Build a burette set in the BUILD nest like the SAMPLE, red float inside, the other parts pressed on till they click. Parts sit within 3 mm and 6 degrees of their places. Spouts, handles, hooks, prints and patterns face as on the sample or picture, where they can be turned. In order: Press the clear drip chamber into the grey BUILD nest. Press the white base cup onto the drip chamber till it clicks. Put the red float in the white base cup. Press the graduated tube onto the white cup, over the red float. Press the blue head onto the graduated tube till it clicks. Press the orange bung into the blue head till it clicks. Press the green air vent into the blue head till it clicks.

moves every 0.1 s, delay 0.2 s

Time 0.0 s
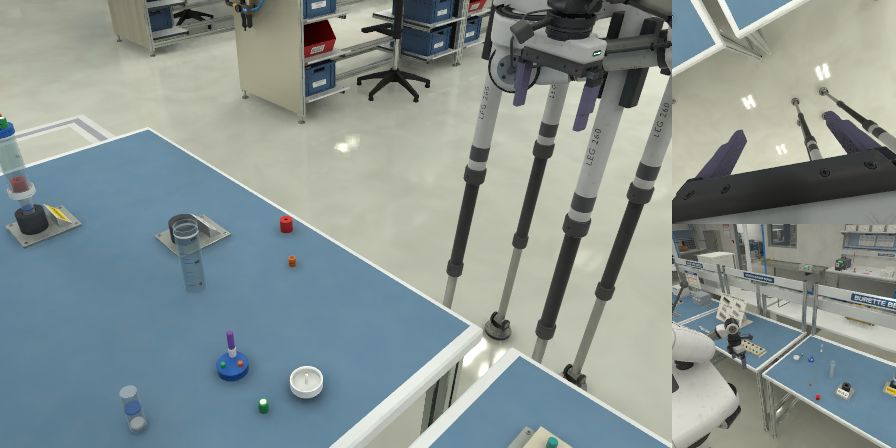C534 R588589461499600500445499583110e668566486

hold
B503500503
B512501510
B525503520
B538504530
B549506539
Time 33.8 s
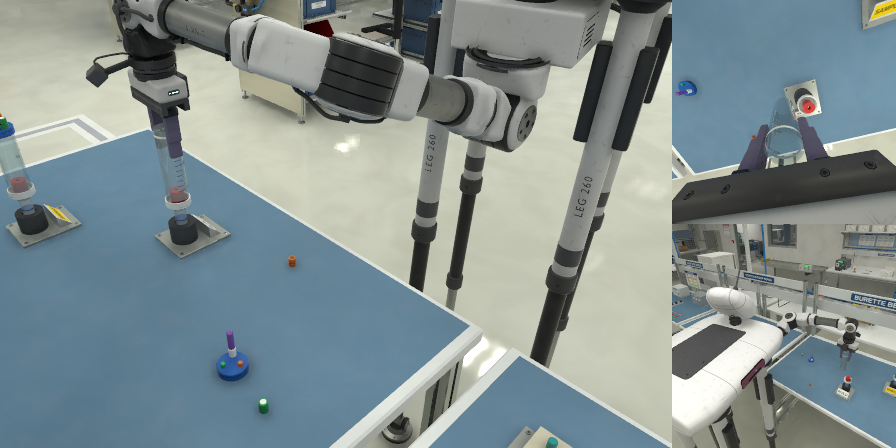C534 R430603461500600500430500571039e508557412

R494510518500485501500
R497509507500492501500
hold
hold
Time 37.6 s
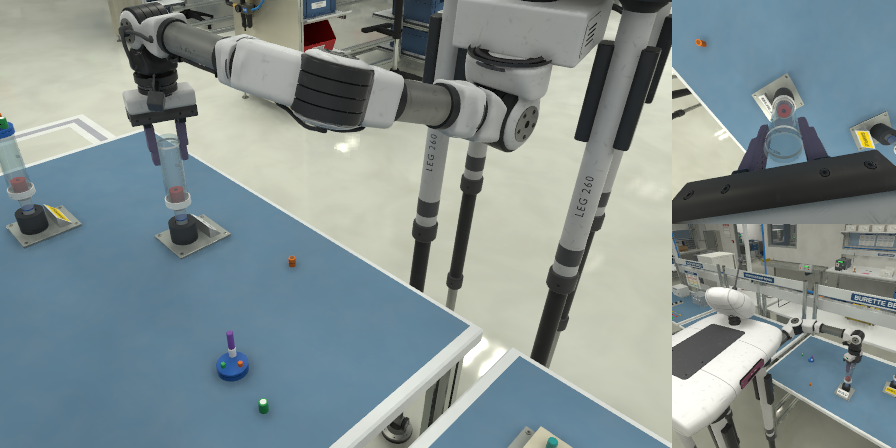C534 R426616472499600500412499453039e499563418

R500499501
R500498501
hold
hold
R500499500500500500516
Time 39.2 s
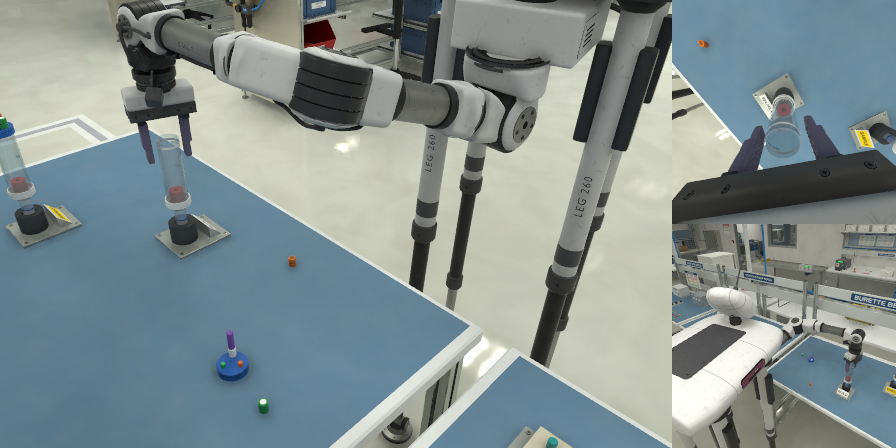C534 R426613472500600500412500453055e500562418

R510476477500511500500
R518496460500517500500
R523514448500522499500
R525522445500524499500
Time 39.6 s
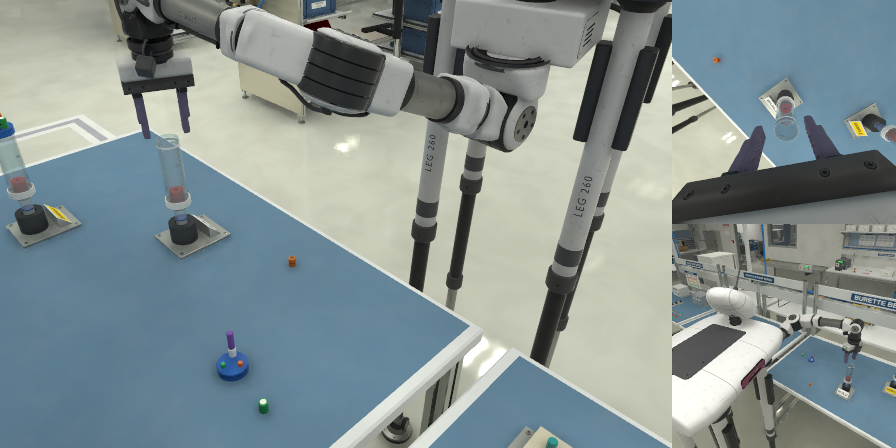C534 R429601466500600500407500464055e503557418

R525527446500525499500
R524528446500525500500
R524530446500524500500
R525530446500524500500
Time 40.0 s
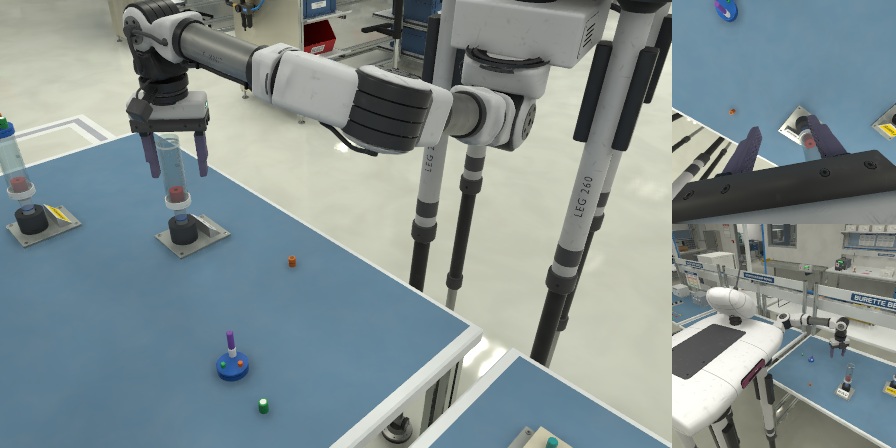C534 R439610443500600500400500497065e516562401

R525529446500525499500
R524529446500525499500
R524530447500525500500
R524529447500524500500
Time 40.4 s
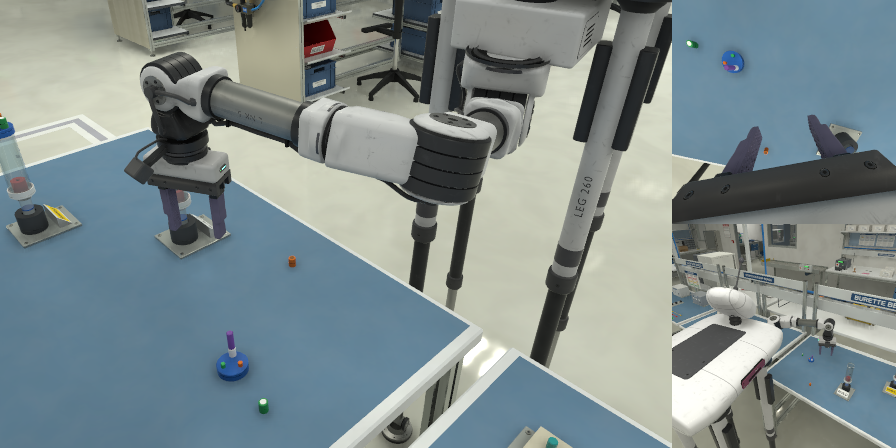C534 R449622420500600500405500532065e532572388

R523528449500523500500
R521526453500522500500
R516520464500517500500
R511513475500512500500
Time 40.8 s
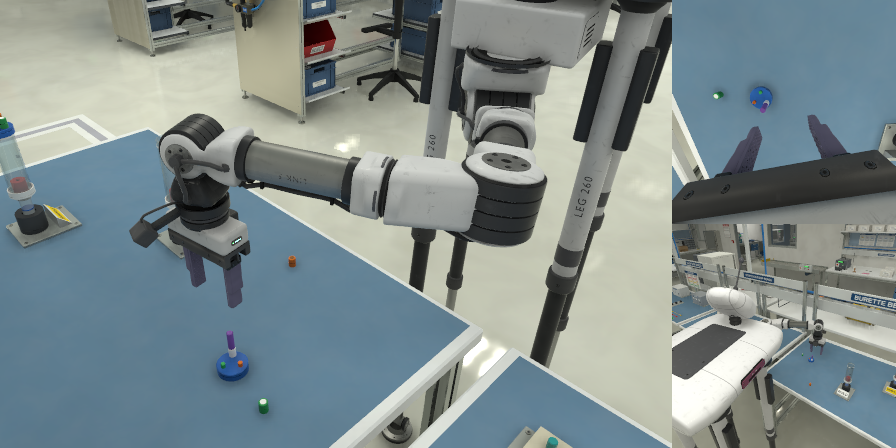C534 R459635398500600500421500562065e547580381

R505507488
R502502496
hold
hold
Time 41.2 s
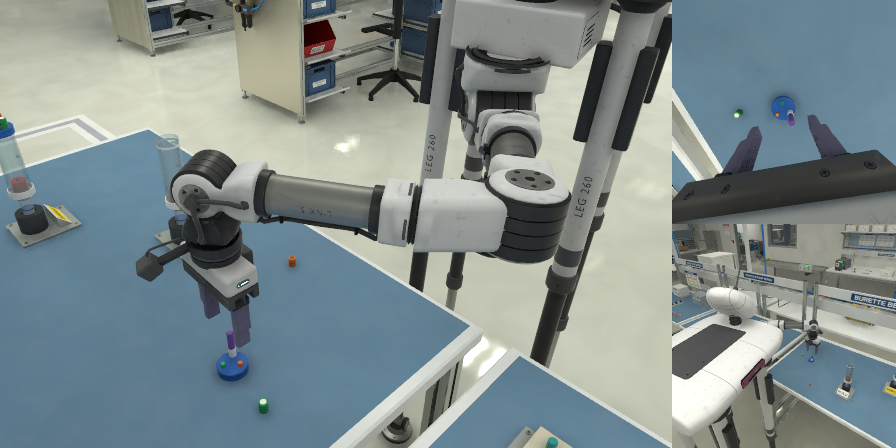C534 R463640389500600500431499573065e554584379

hold
R499508500
R499516500
R500524500
R500526500
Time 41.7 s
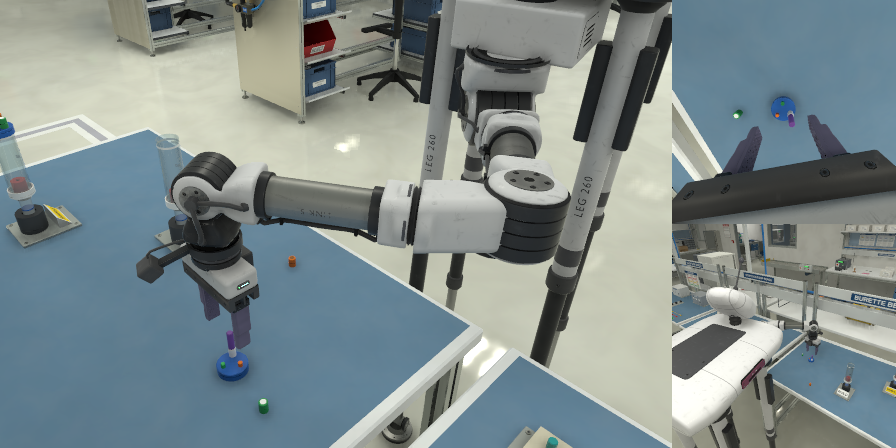C534 R463641389500600500431500572065e554585379

R500528500
R500527500
R500524500
R500519500500500500466
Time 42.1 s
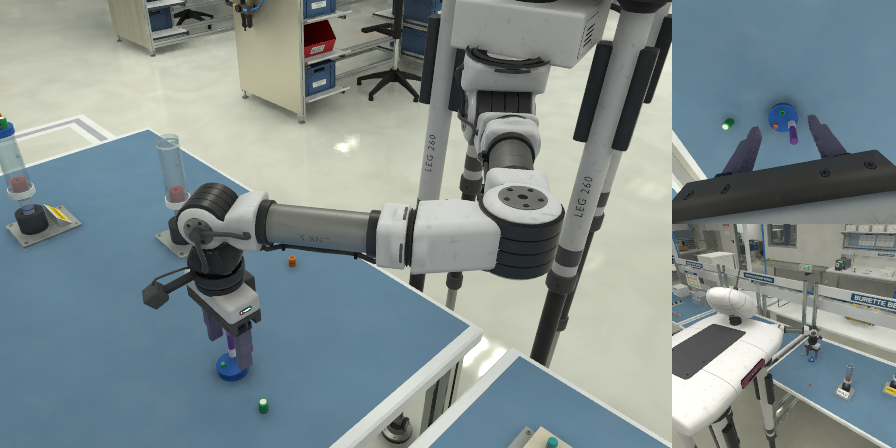C534 R463652389500600500431500572065e553590379

R500512500
R500505500
R500501500
hold
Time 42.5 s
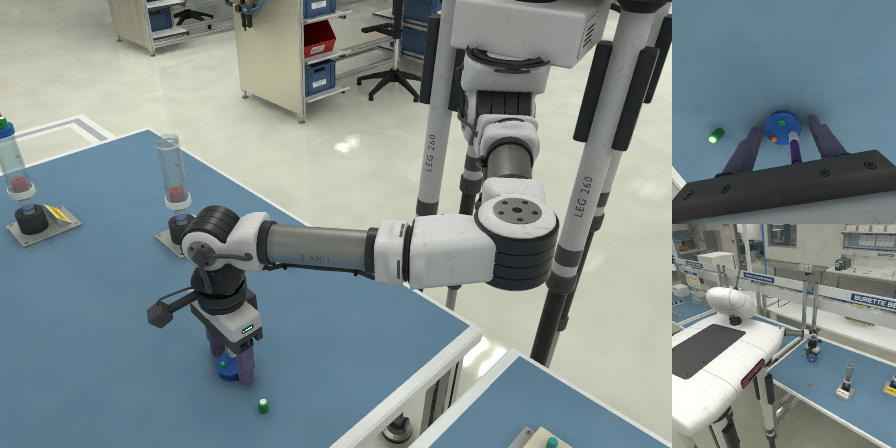C534 R463659389500600500431500572065e553594379

R500500500
hold
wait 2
R499490502500496500500
R498478505500490500500
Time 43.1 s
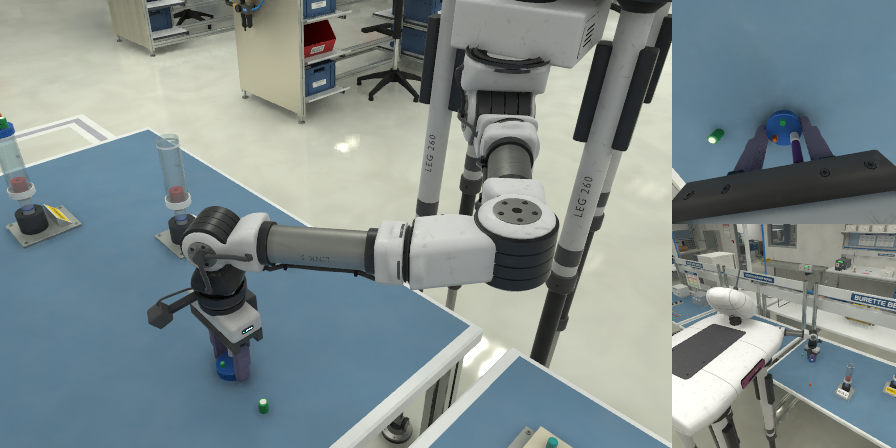C534 R463659389500600500431500572045e553594379

R495466512500482500500
R491459519500475500500
R488457525500472499500
R487458529500471499500
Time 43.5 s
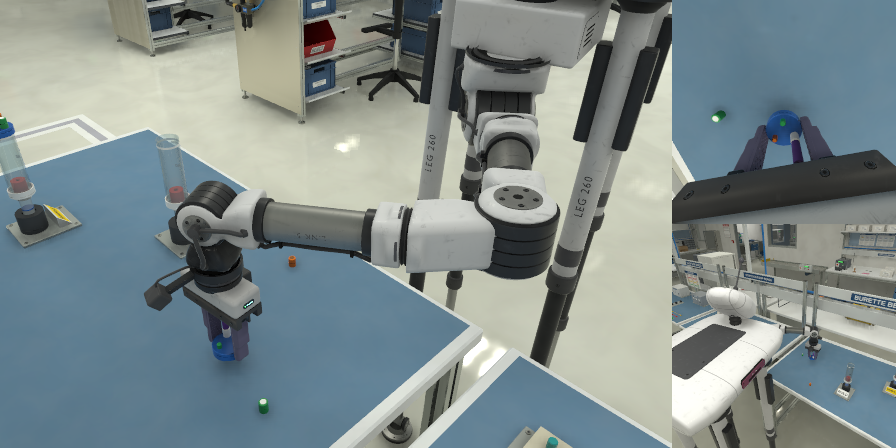C534 R462649392500600500419500558045e552590379

R487460531500471500500
R486462531500471500500
R485463532500471500500
R485463533500471500500
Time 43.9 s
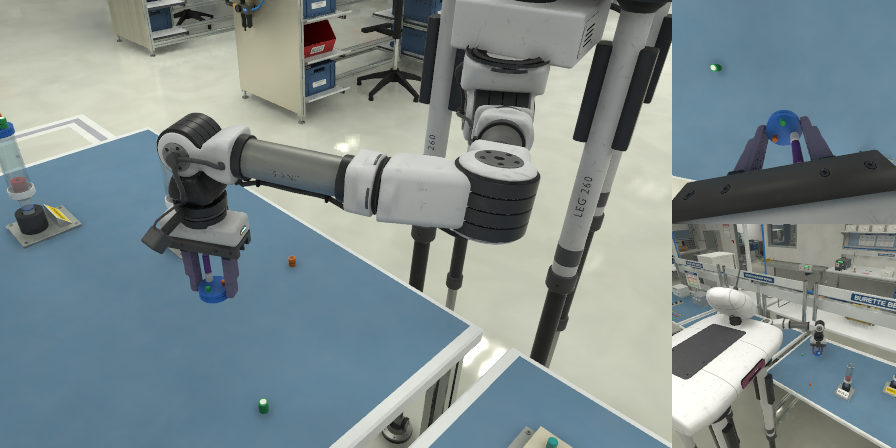C534 R456632405500600500402500521045e545580381

R485464534500471500500
R484466535500471500500e475480516
R483468537500471500500
R482471538500471500500
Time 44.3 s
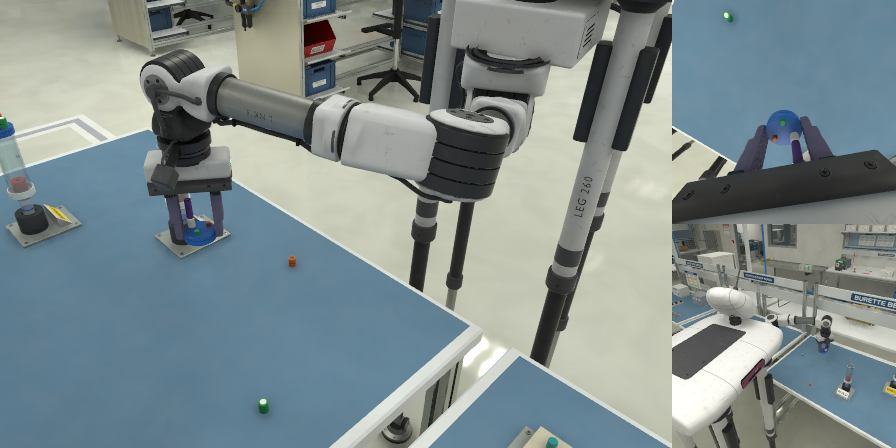C534 R450616419500600500402500479045e536570387

R482473540499472500500
R482476542499472500500
R481480543500471500500
R479484544500471501500
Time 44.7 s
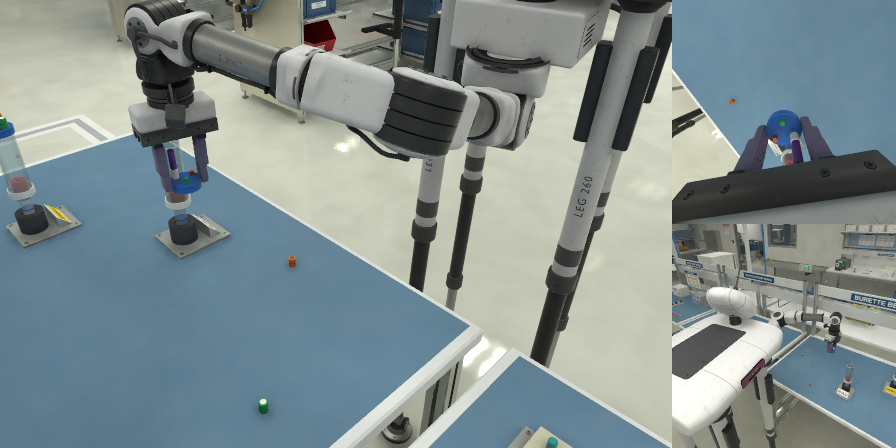C534 R443604435501600500418500442045e525561395

R479488546500471501500
R479491547500471501500
R479494546500472500500e468503532
R480498544500473500500e470507531
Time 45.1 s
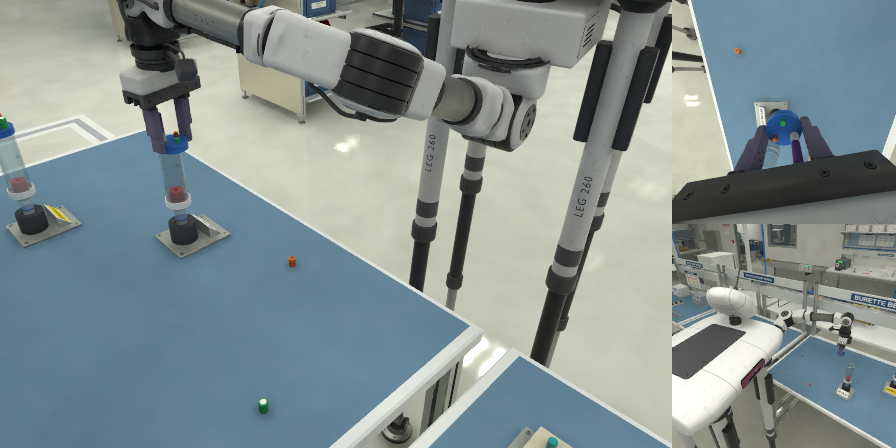C534 R434598454500600500449500414045e513554408

R484504534500478500500e478506524
R490507522499484501500
R496506510500492501500
hold
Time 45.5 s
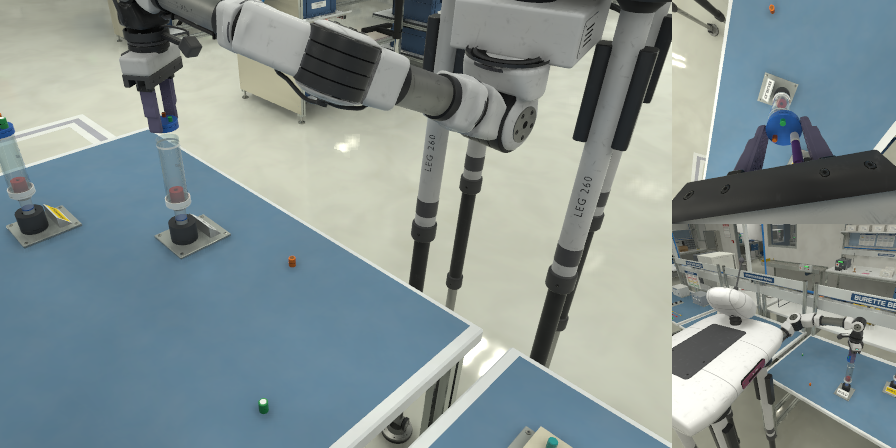C534 R427598470501600500482500402045e502555420

hold
R500500500
R500501500
R500507499
R501512499
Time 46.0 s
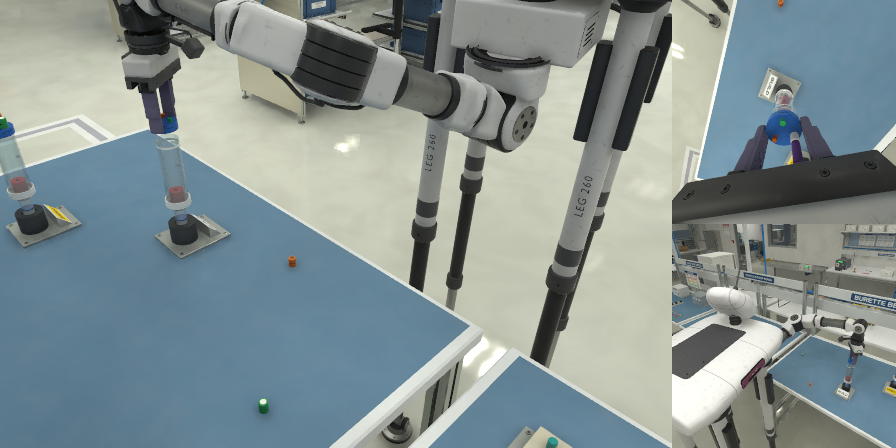C534 R426599472500600500486500401045e500556422

R501513499
R500510500500499500500
R500508500
R500509500
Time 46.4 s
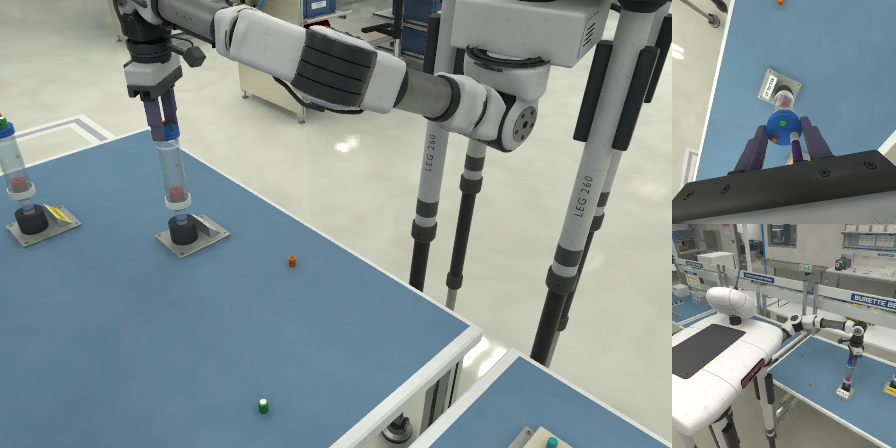C534 R426603472500600500486500401045e500557420

R499511499
R499514499
R499516499
R499518499
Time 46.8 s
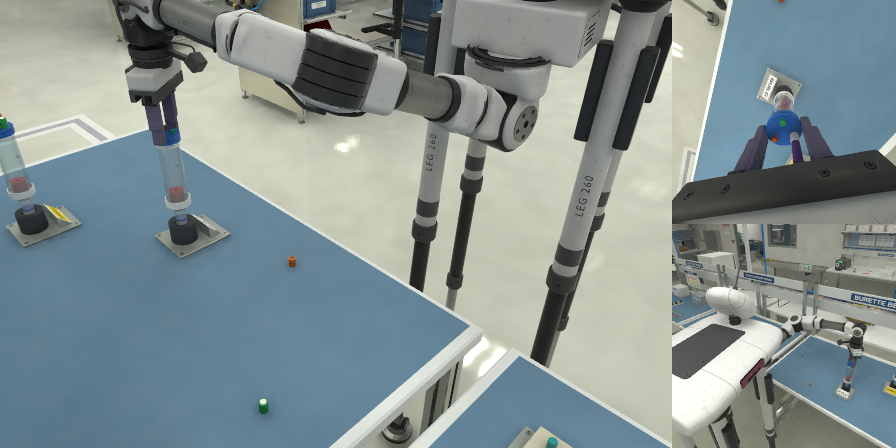C534 R426604472499600500487500401045e500558420

R498515499
hold
hold
hold
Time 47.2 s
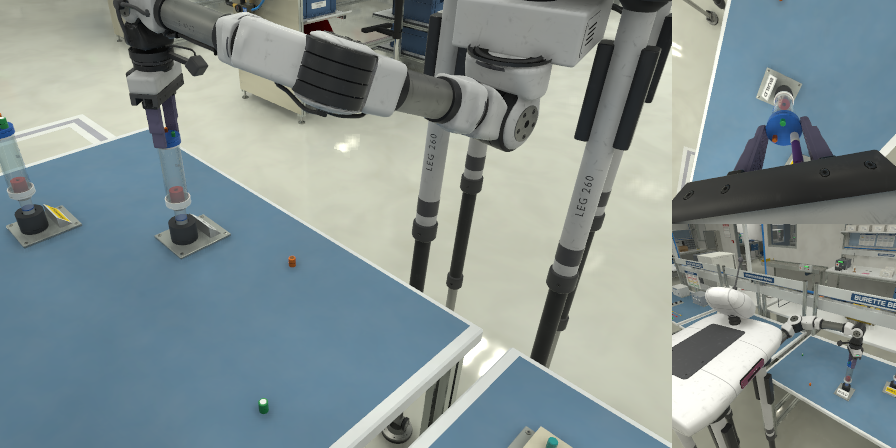C534 R426606472499600500487500401045e500559420

R500509499
R500504500
R500501500
R501499500
R501498500
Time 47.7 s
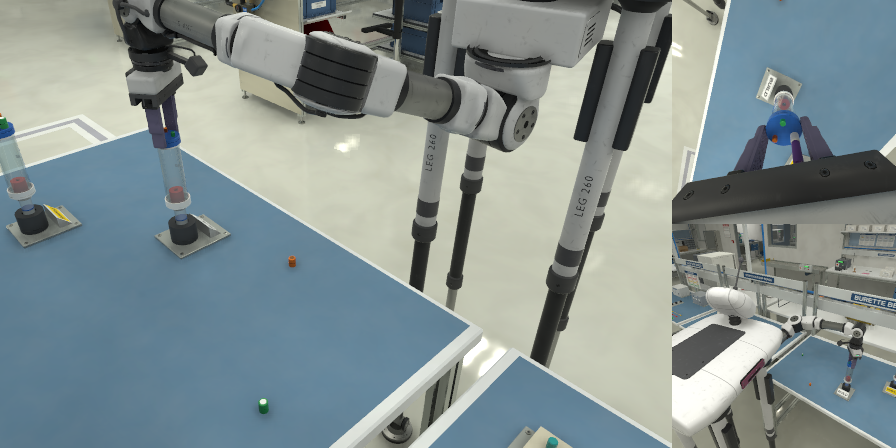C534 R426606472499600500487500401045e500558420

hold
hold
R500499500500500500517
R500500500
hold
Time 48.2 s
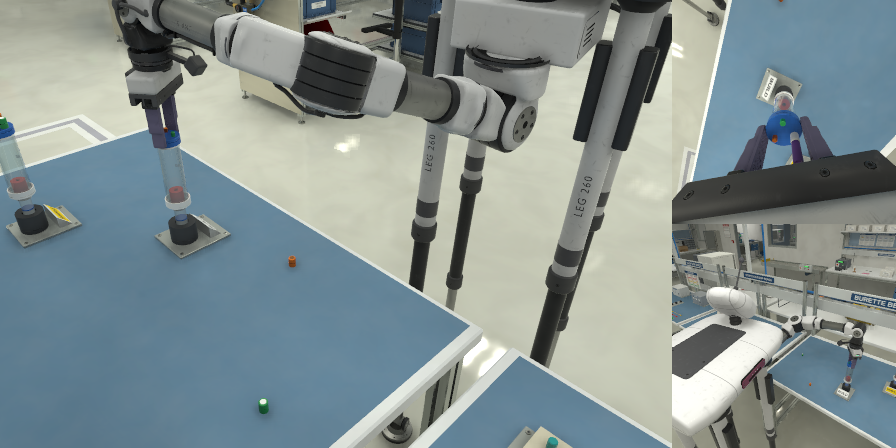C534 R426606472500600500487500401045e500558420

hold
hold
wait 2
R503490499500504500500
R508481497500508500500
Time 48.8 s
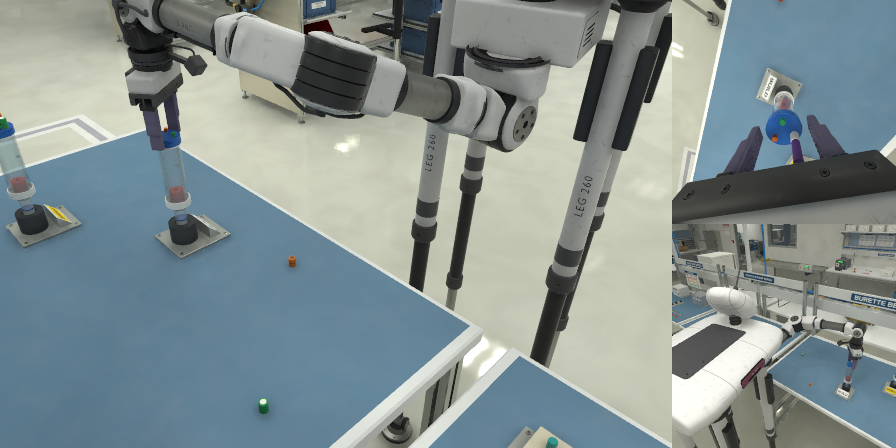C534 R426605472500600500487500401062e500558420

R524481492500514500500
R540491486500519500470
R551506481500523499500
R554520481500525499500
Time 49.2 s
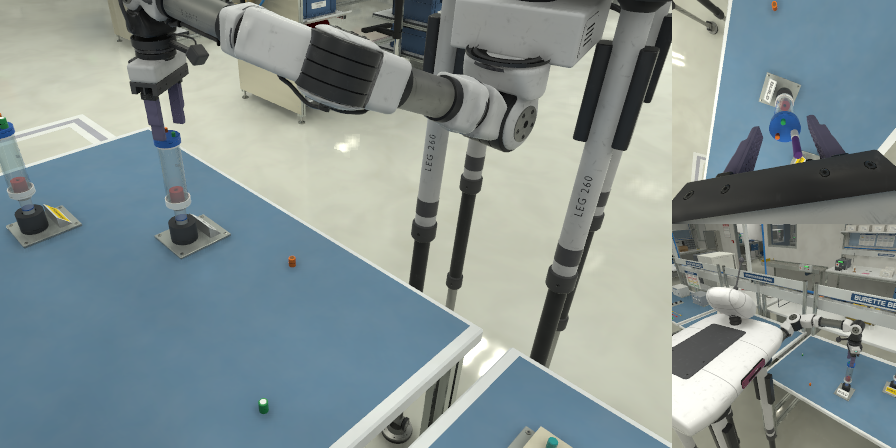C534 R431600470500600500476500403062e503556417

R551533483500526499500
R547542484500526499500
R542548486501526499500
R538551487501526500500
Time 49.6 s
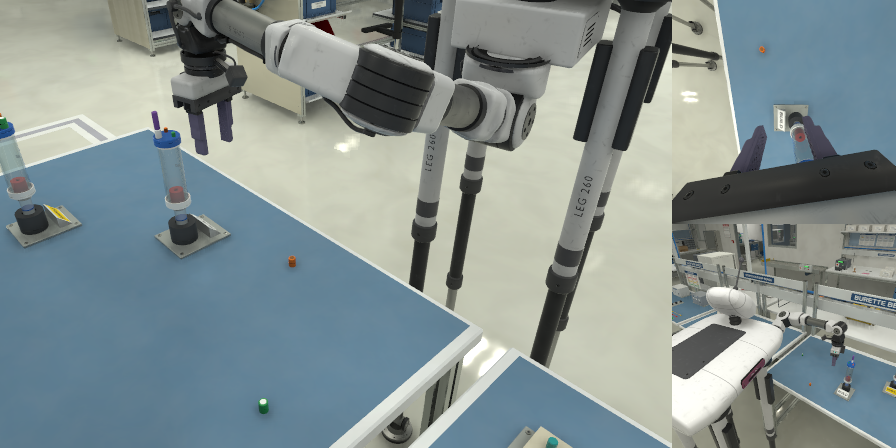C534 R451607463500600500444499417044e518559401

R535553489501526500500
R533554490500526499500
R531552490500525499500
R528547491500522500500
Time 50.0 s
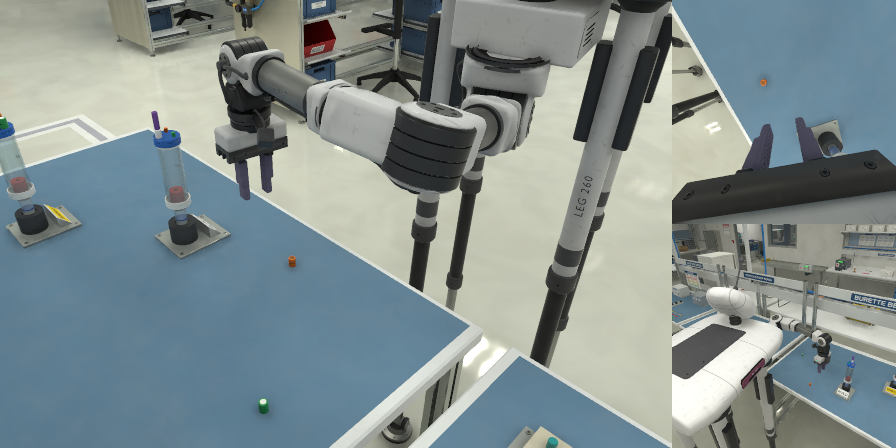C534 R468628457499600500418500443032e529571389

R521535493500517500500
R514524496500512500500
R507512498
R503504499500502500500
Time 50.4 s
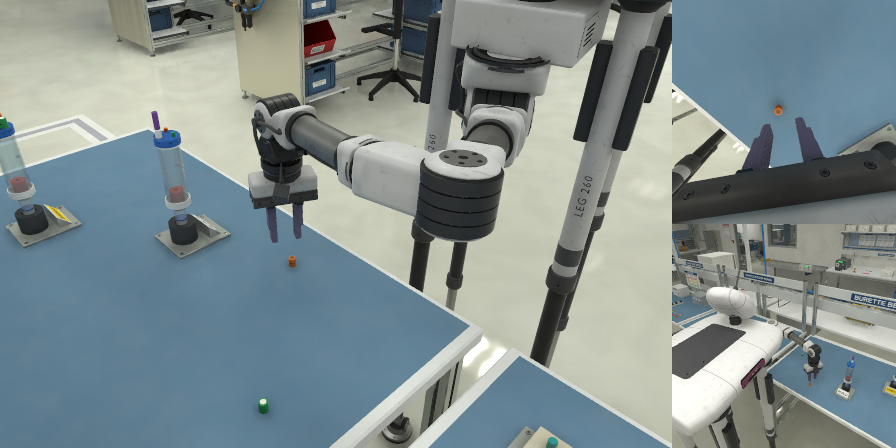C534 R479647453500600500404500472032e537582384

hold
hold
R499508499
R499517498
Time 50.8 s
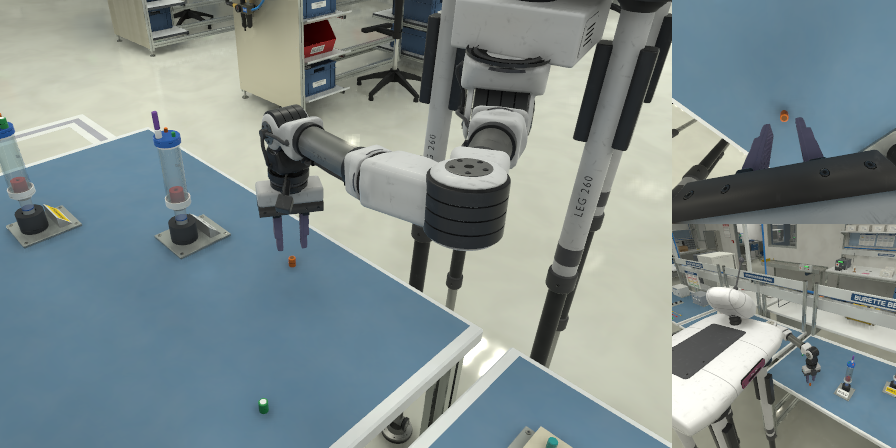C534 R481650453500600500403500477032e539583383

R499521498e501515498
R500519499500500500468
R500513500
R500506500
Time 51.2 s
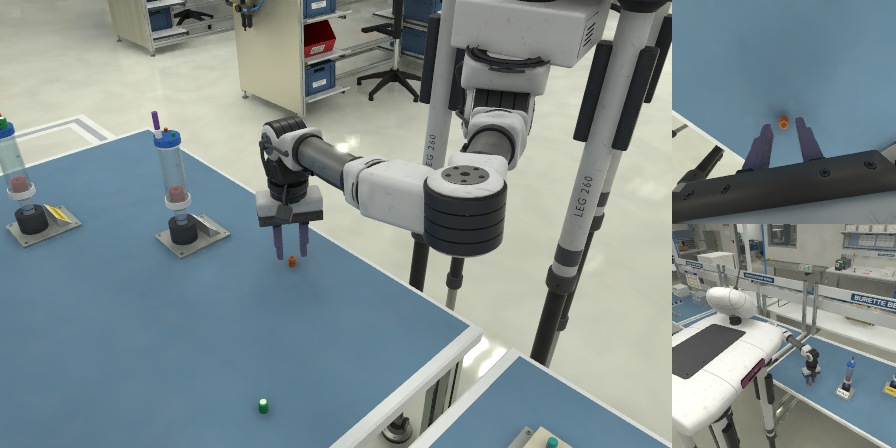C534 R480656452500600500403500477032e538586383

hold
hold
hold
hold
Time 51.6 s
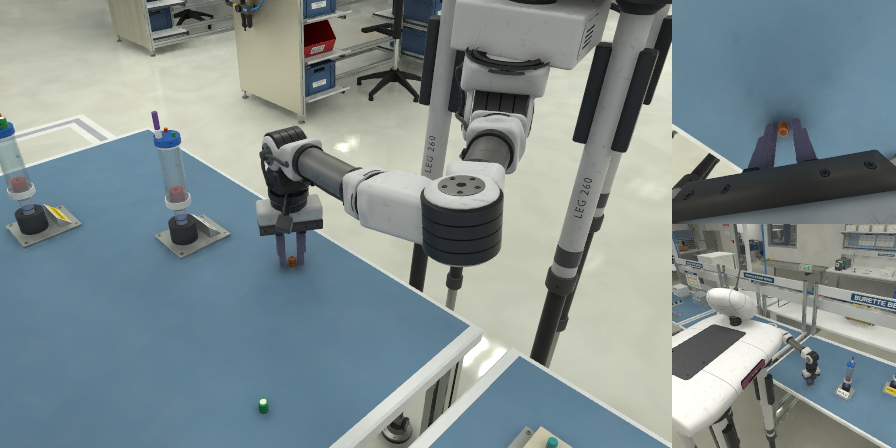C534 R480659452500600500403500477015e538589383

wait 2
R499490501
R496478502
R489463504
R482453507
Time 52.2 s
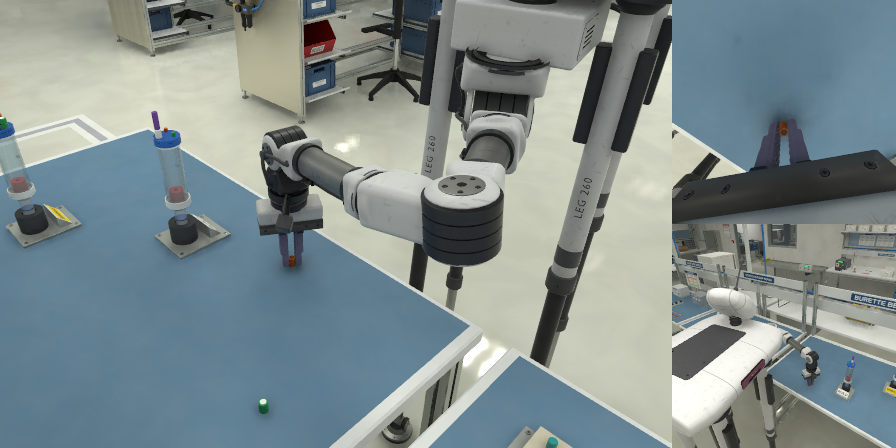C534 R480658452500600500403500477012e538588383

R475447510
R471446512
R469447513
R467448513
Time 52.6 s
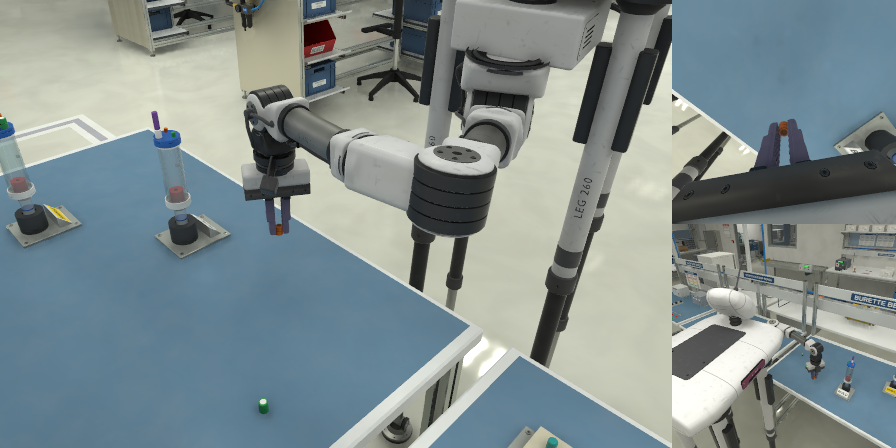C534 R474640455500600500403500477012e533579386

R466449514
R464450515
R462452516
R461454516499499500500
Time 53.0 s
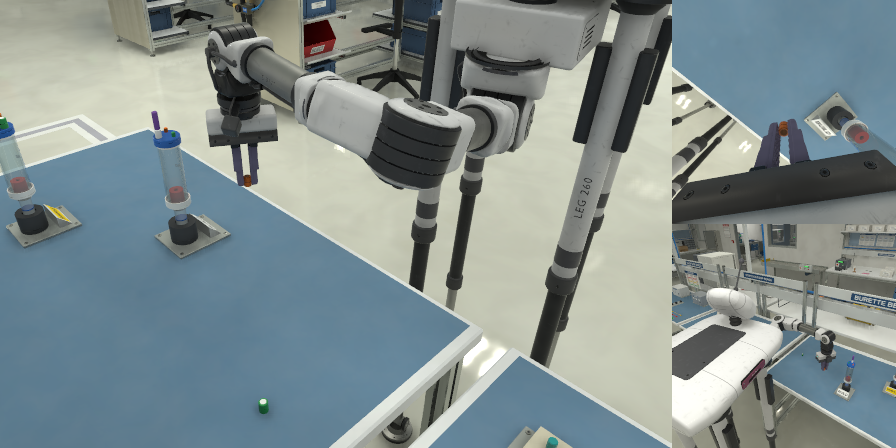C534 R460618460500600500403500477012e522568394

R459456517
R457458518
R456464518
R458473518
